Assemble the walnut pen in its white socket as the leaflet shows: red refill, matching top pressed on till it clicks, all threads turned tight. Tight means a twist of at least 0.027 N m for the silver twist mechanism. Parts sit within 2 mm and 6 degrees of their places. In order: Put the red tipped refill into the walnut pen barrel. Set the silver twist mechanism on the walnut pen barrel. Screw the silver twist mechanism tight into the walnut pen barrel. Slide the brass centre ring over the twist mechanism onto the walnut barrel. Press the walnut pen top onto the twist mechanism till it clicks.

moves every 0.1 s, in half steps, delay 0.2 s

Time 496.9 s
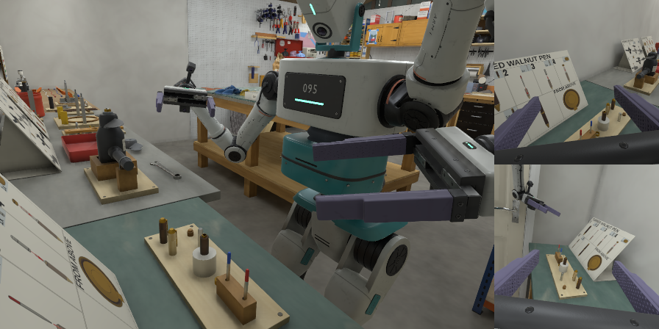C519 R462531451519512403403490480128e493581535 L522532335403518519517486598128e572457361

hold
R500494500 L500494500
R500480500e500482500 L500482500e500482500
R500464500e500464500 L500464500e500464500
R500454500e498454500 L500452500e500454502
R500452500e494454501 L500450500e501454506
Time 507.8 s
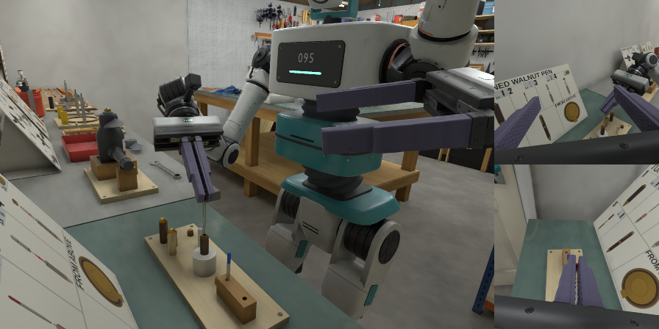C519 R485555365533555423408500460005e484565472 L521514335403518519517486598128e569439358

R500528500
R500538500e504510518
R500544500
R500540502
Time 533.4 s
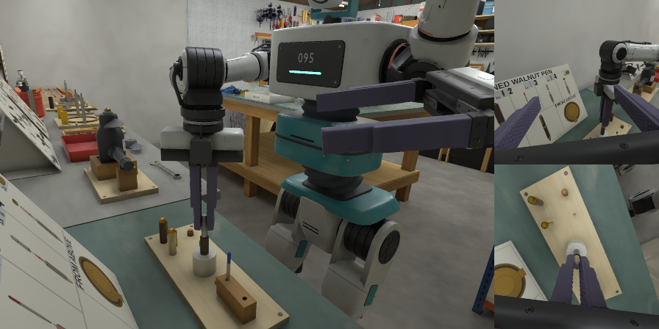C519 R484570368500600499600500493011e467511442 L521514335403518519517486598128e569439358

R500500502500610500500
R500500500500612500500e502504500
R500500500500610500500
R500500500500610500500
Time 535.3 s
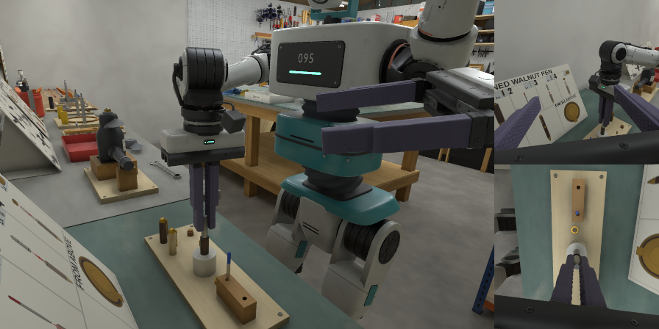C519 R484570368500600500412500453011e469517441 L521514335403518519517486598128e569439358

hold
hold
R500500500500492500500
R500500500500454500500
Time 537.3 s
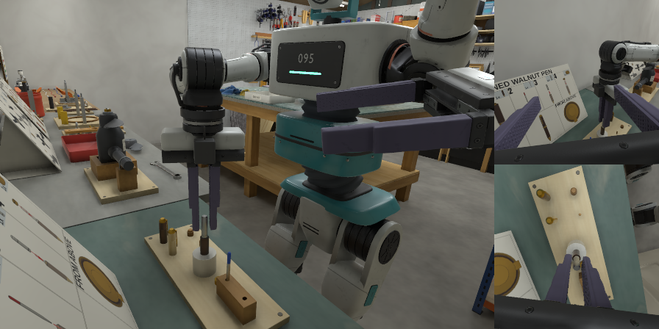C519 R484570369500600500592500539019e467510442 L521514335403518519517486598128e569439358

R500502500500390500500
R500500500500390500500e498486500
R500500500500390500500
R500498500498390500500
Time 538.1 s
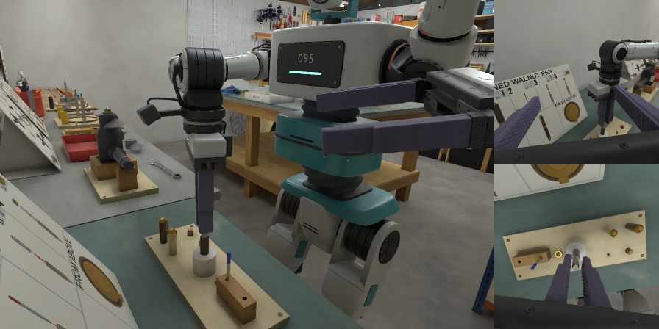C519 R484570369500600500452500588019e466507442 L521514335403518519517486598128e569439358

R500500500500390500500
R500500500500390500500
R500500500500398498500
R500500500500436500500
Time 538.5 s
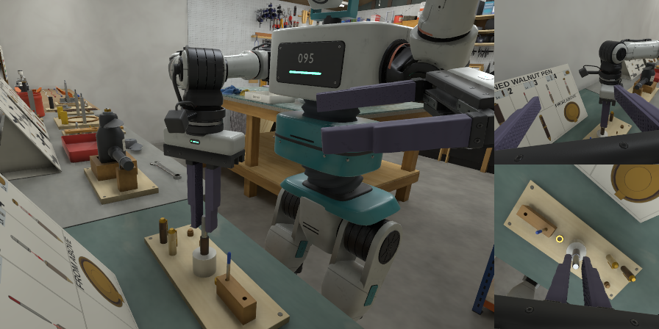C519 R484570369500600500403500524019e466506442 L521514335403518519517486598128e569439358

R500500500500476500500
hold
R500500500500502500489
R500500500500502500500
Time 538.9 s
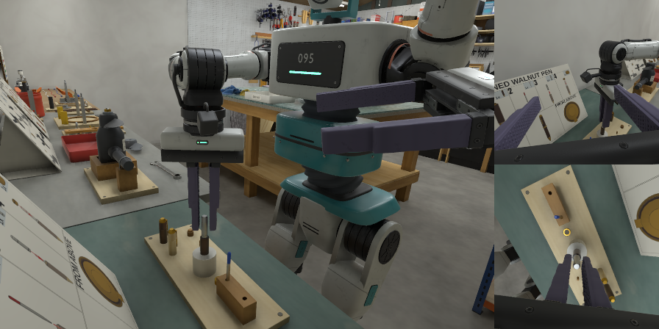C519 R484570369500600500400500494019e466506442 L521514335403518519517486598128e569439358

hold
hold
hold
hold
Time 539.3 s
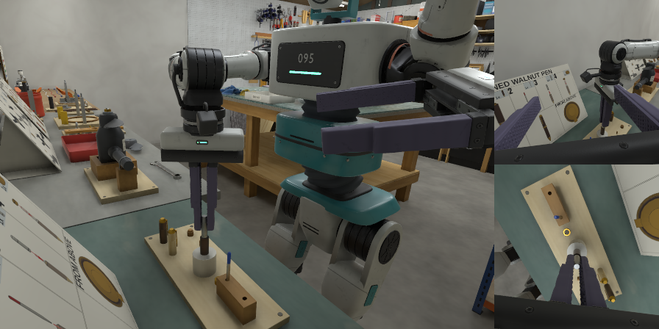C519 R484570369500600500400500495011e466506442 L521514335403518519517486598128e569439358

R500500500500508500500
R500500500500546500500
R500500500500588500500e499498502
R500500500500606500500
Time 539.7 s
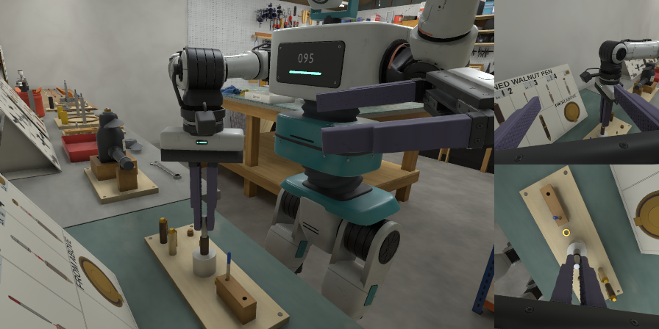C519 R484570369500600500400500502011e466506442 L521514335403518519517486598128e569439358

R500500500500610500500
R500500500500610500500
R500500500500610500500
R500500500500610500500e500500500
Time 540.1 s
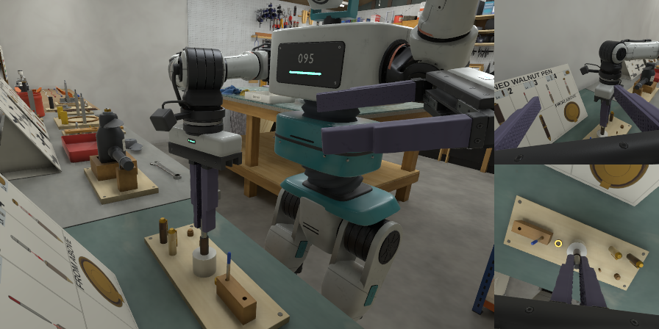C519 R484570368500600500439501579011e466507442 L521514335403518519517486598128e569439358

R498500500502610500500
R498500500502612500500
R500500500502612501500
R500500502500610502500
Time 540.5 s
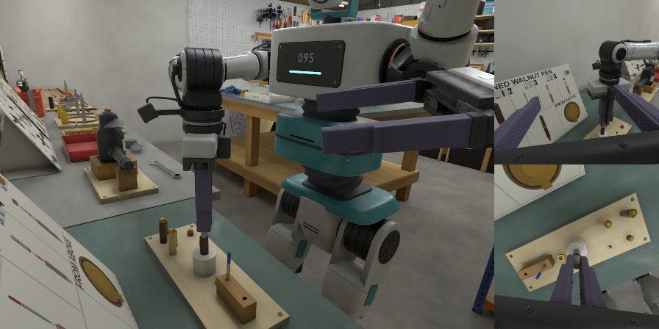C519 R484570368501600500518500598011e466508442 L521514335403518519517486598128e569439358

R500500502500610500500e498498500
R499500502502610500500
R498500500502610500500
R500500502502612500500
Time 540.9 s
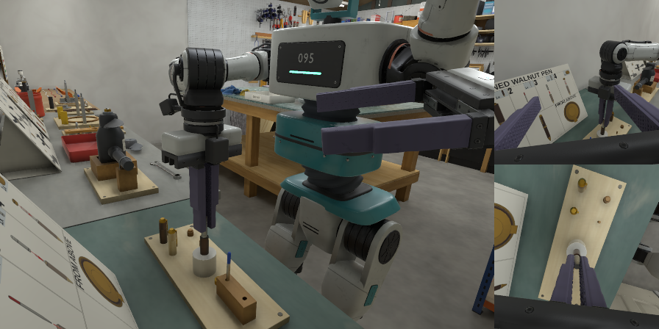C519 R484570368500600499585500553011e466509442 L521514335403518519517486598128e569439358

R500500502500612500500
R500500502500610500500
R500500500502610500500e504504499
R500500500502610500500
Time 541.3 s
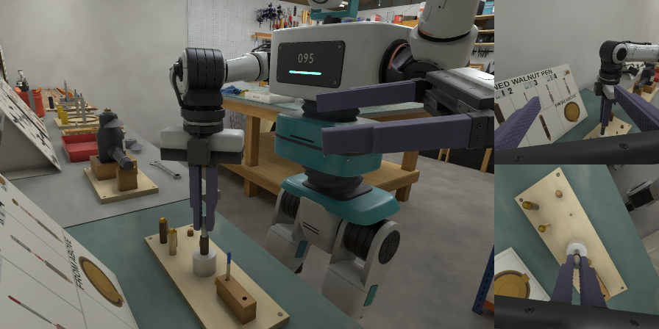C519 R484570368500600499599500483011e466511442 L521514335403518519517486598128e569439358

R500500502500610500500
R500500502500610500500
R500500500502610500500e504504499 L500500500
R500500500502612500500
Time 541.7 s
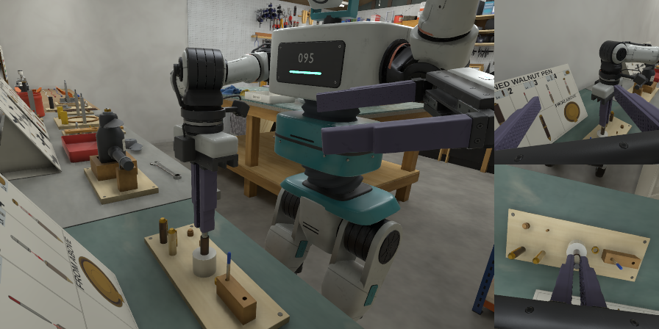C519 R484570368500600499545499411011e467513442 L521514335403518519517486598128e569439358

R500500502500612500500
R500500502500610500500
R500500500500610500500
R502500500500612500500e505508497
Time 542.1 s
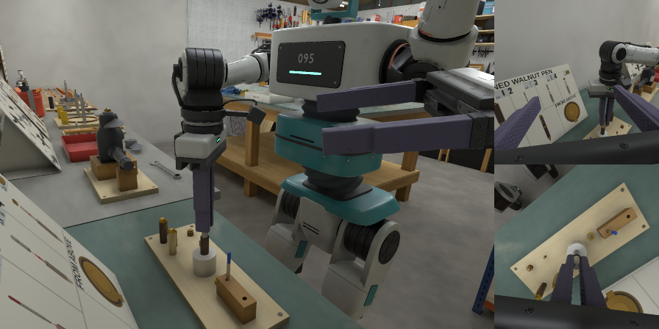C519 R484570369500600500464500407011e468515441 L521514335403518519517486598128e569439358

R502500500500604500500
R500500500502564500500
R500500502502524500500
hold
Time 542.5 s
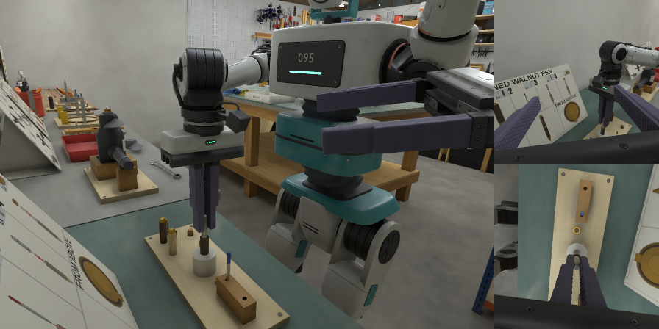C519 R484570368500600500414500449011e469517441 L521514335403518519517486598128e569439358

hold
R500500500500500500514
hold
hold
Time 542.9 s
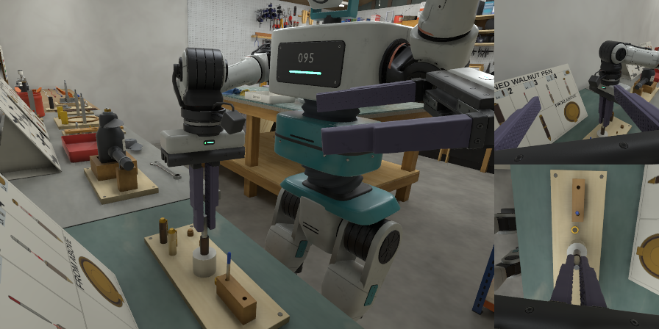C519 R484570368500600500412500453011e469517441 L521514335403518519517486598128e569439358

hold
R500498500
R500484500498498499500
R503474495495498497500
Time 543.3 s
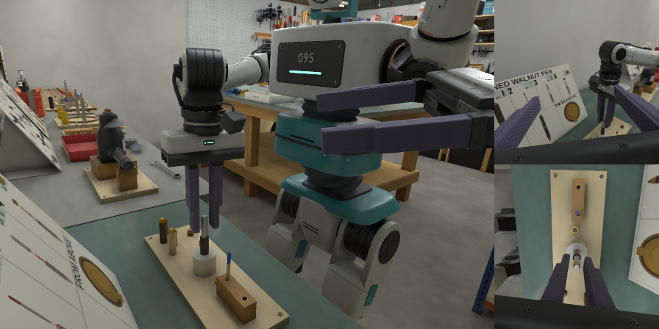C519 R484570369500600500412500453025e469517441 L521514335403518519517486598128e569439358

R511480485488498493500
R521500475481498490500
R526538471479498489500
R528568469479496489500e497550521
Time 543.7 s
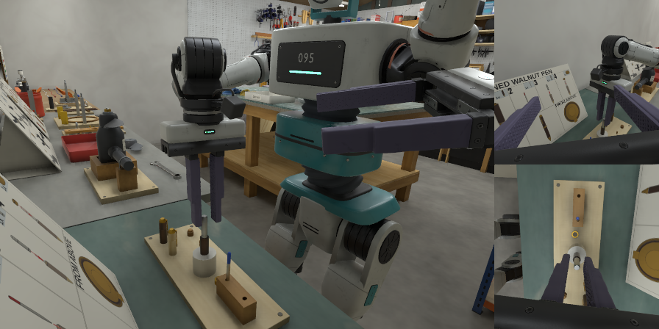C519 R487567365505600491413500451025e468518443 L521514335403518519517486598128e569439358

R524572472484496492500
R518560479488498493500
R511546487493500496500
R505536495496500499500
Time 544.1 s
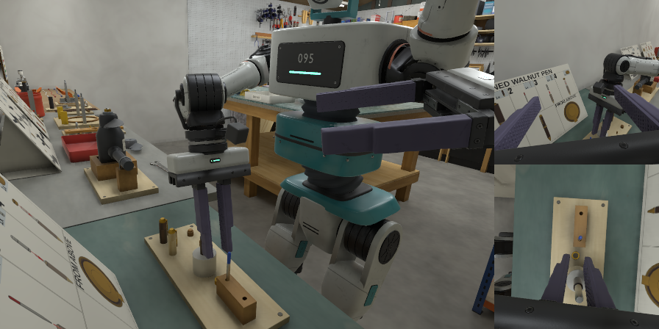C519 R492581360512597480414500449025e468528446 L521514335403518519517486598128e569439358

R501530498
R500526500
R500514500
R500504500
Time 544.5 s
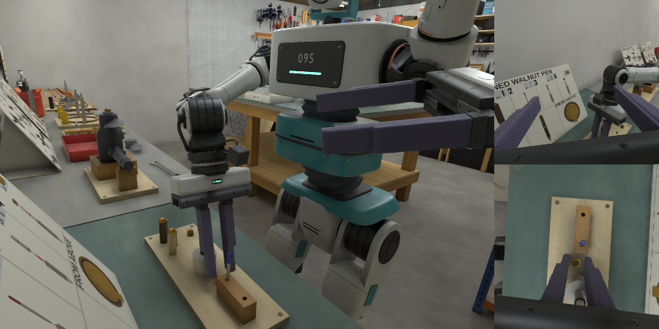C519 R493587359513597478414500449025e469531447 L521514335403518519517486598128e569439358

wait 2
R500506500
R500514500
R500516500
R498512499
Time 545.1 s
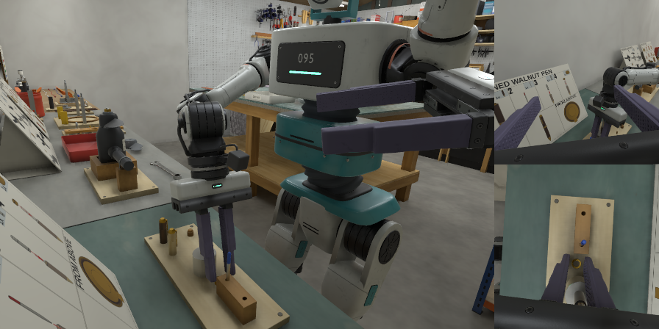C519 R493589359513597478414500449025e470532447 L521514335403518519517486598128e569439358

hold
R500502500
R502500500500500498485
R500500500
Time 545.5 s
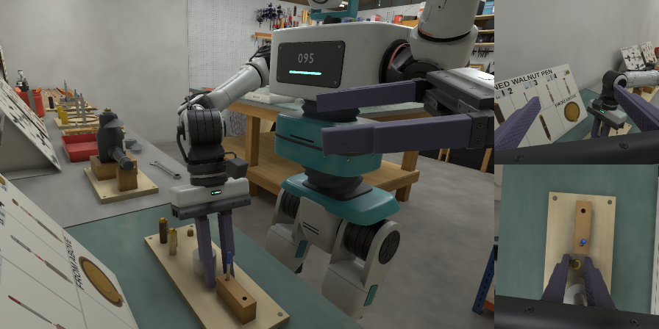C519 R492591359513597478414500449025e470533447 L521514335403518519516486598128e569439358

hold
hold
hold
hold
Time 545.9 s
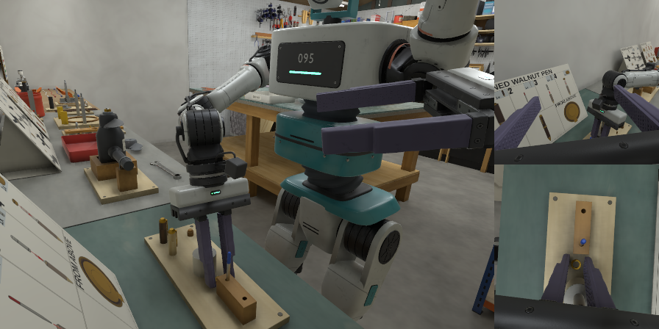C519 R492591359514597478414500449021e470533448 L521514335403518519517486598128e569439358

hold
R500500500500500500493
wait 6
R500486502500496500500
R501472504500490500500
R499454504500482500500
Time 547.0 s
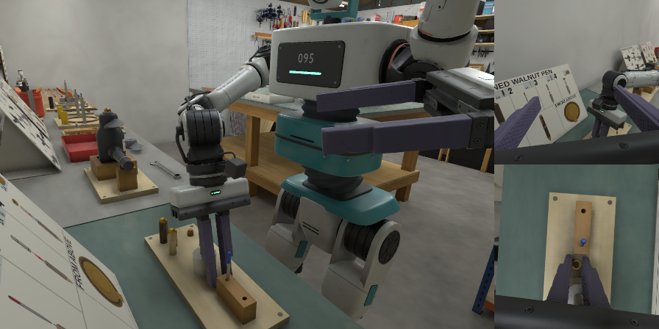C519 R492591359514597478414501449017e470533448 L521514335403518519517486598128e569439358

R497440507500476500500e484464493
R496432509500470500500
R494430510500468500500
R493432512502468500500
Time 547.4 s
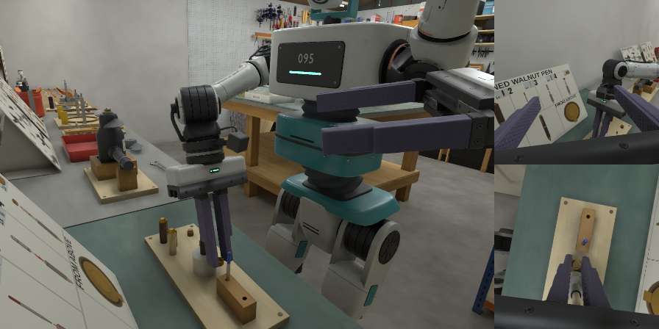C519 R492578360517597480425500434017e467526447 L521515335403518519517486598128e569439358

R491436512502468500500
R489446515500466500500
R486458518500466500500
R482472519500466500500
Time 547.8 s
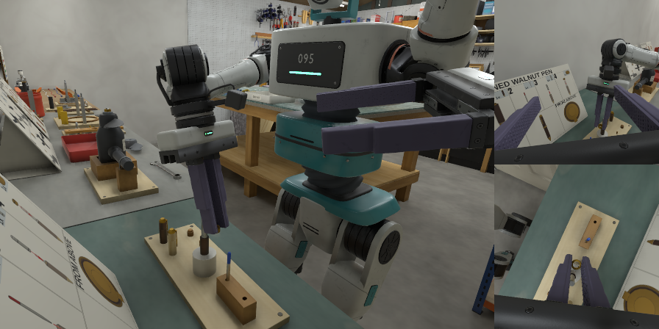C519 R490566363521597485441500420017e466520445 L521514335403518519517486598128e569439358

R480484519500468500500
R483496516500470500500
R488502511502474500500
R495504505502482500500
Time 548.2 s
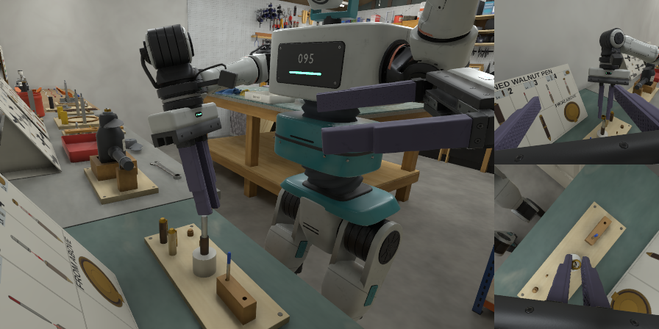C519 R486561367524597490462500407017e464516446 L521514335403518519517486598128e569439358

R499506502500488502500
R499506502
hold
hold
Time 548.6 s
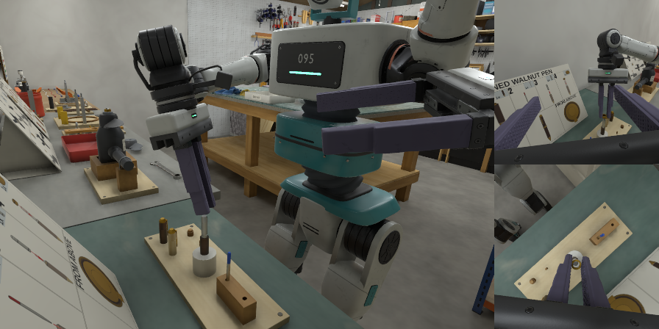C519 R485561368525597494475500403017e464515445 L521514335403518519516486598128e569439358

R500500500
hold
R500506500500500498500
R502514500
R500518500
R500518500
